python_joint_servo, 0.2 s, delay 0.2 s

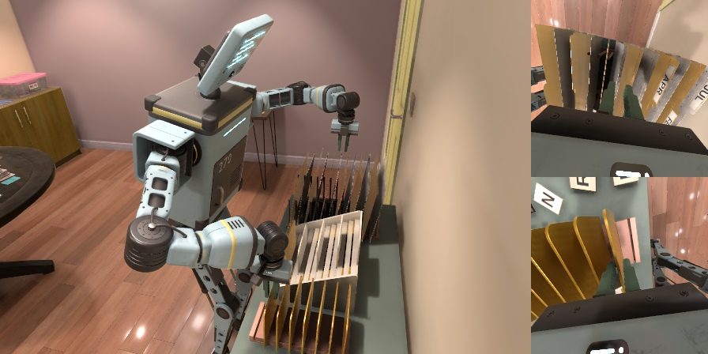R joints 89 68 -99 116 -103 75 -46, 370 -344 893, -4 -1 -100, -99 -11 4, 15. L joints 94 65 -76 105 89 -98 -46, 437 373 1045, -4 0 -100, 100 9 -4, 17. Torso joints 495. Base. Camera 647 -995 1686, -34 80 -49, 93 36 -5
right.servo_j([1.557, 1.187, -1.720, 2.025, -1.797, 1.313, -0.806])
right.gripper.move(0.015)
left.servo_j([1.643, 1.140, -1.328, 1.828, 1.561, -1.714, -0.803])
left.gripper.move(0.017)
torso.move(0.495)
base.move(0.000, 0.000, 0.000)

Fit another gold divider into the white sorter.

right.gripper.move(0.000)
